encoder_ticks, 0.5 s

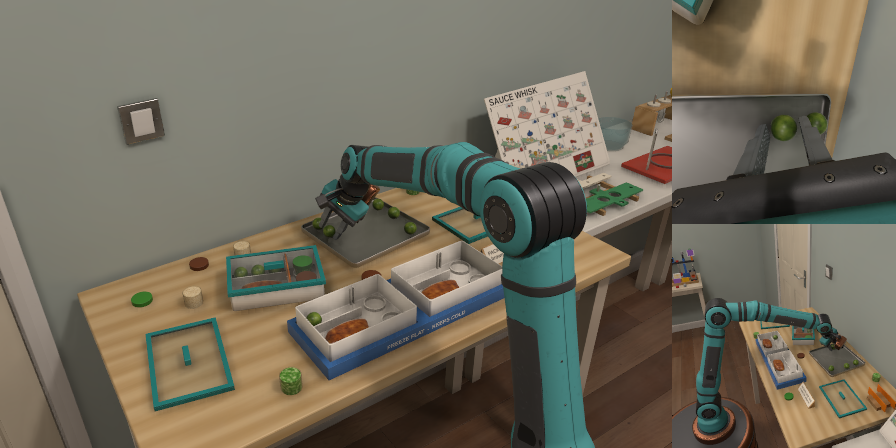R joints 6 10 99 17 47 52, 837 -37 30, 42 17 -89, 82 34 45, 38. Base. Camera -297 609 812, 74 -43 -51, -52 -85 -4
2119,2167,3180,2244,2584,2639,38,0,0,2048

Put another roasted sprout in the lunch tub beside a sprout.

2117,2167,3182,2241,2579,2648,34,0,0,2048
